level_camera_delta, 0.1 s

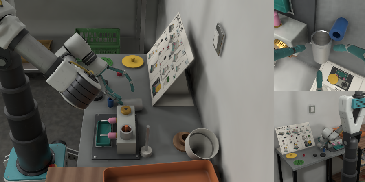R -27 871 999, 66 71 -25, 26 9 96, 75, tips 0 -44 199, 38 22 200, -38 22 199. Camera 897, 2 64 77, 100 -3 0

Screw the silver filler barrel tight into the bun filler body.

R512525496502500500485t500508499i489494498m510494499
